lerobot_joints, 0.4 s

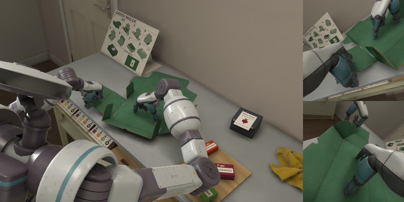R joints 84 30 -51 90 80 -76 -37, 758 -30 17, 0 0 -100, 14 99 0, 84, tips 20 -14 152, 19 127 153, 9 54 91. L joints 58 44 -26 123 37 -84 28, 687 227 51, 6 2 -100, -97 22 -5, 2, tips 24 -29 134, 30 -52 80, 7 -50 80. Torso joints 393. Base. Camera -271 -556 1059, 70 34 -63, 45 -89 2
{"right_j1.pos": 83.8, "right_j2.pos": 30.1, "right_j3.pos": -51.2, "right_j4.pos": 89.9, "right_j5.pos": 79.9, "right_j6.pos": -75.6, "right_j7.pos": -37.1, "right_grip.pos": 70, "right_thumb_x.pos": 20.1, "right_thumb_y.pos": -13.5, "right_thumb_z.pos": 151.7, "right_index_x.pos": 18.7, "right_index_y.pos": 127.4, "right_index_z.pos": 152.8, "right_middle_x.pos": 8.6, "right_middle_y.pos": 53.8, "right_middle_z.pos": 91.3, "left_j1.pos": 57.9, "left_j2.pos": 44.4, "left_j3.pos": -25.8, "left_j4.pos": 122.8, "left_j5.pos": 36.9, "left_j6.pos": -84.3, "left_j7.pos": 28.4, "left_grip.pos": 2, "left_thumb_x.pos": 24.2, "left_thumb_y.pos": -28.5, "left_thumb_z.pos": 133.6, "left_index_x.pos": 29.9, "left_index_y.pos": -52.3, "left_index_z.pos": 80.1, "left_middle_x.pos": 7.5, "left_middle_y.pos": -50.1, "left_middle_z.pos": 80.1, "t1.pos": 392.6, "forward.pos": 0.0, "left.pos": 0.0, "turn_left.pos": 0.0}

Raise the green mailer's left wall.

{"right_j1.pos": 82.5, "right_j2.pos": 29.8, "right_j3.pos": -51.7, "right_j4.pos": 88.1, "right_j5.pos": 79.9, "right_j6.pos": -74.7, "right_j7.pos": -39.2, "right_grip.pos": 67, "right_thumb_x.pos": 21.1, "right_thumb_y.pos": -10.1, "right_thumb_z.pos": 152.7, "right_index_x.pos": 21.2, "right_index_y.pos": 125.6, "right_index_z.pos": 153.8, "right_middle_x.pos": 8.6, "right_middle_y.pos": 53.9, "right_middle_z.pos": 91.0, "left_j1.pos": 51.0, "left_j2.pos": 47.4, "left_j3.pos": -22.2, "left_j4.pos": 124.3, "left_j5.pos": 38.7, "left_j6.pos": -73.6, "left_j7.pos": 25.5, "left_grip.pos": 1, "left_thumb_x.pos": 24.0, "left_thumb_y.pos": -28.5, "left_thumb_z.pos": 133.6, "left_index_x.pos": 29.8, "left_index_y.pos": -51.8, "left_index_z.pos": 80.0, "left_middle_x.pos": 7.6, "left_middle_y.pos": -49.9, "left_middle_z.pos": 79.9, "t1.pos": 391.6, "forward.pos": -0.2, "left.pos": 0.0, "turn_left.pos": 0.0}
